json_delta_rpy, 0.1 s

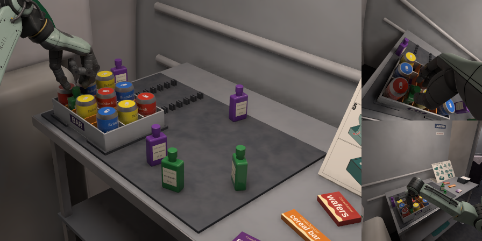R 539 30 991, 2 -1 -100, 81 -59 2, 25, tips 19 34 148, 31 78 150, 8 79 150, -13 48 76. Camera -464 -716 1556, 80 36 -49, 40 -91 -1

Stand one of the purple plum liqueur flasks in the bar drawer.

{"arm": {"position": {"x": -4.1, "y": -12.1, "z": 11.7}, "rotation": {"roll": -0.1, "pitch": 0.3, "yaw": -0.5}, "middle": {"middle_x": 1.0, "middle_y": 0.6, "middle_z": 0.0}}}
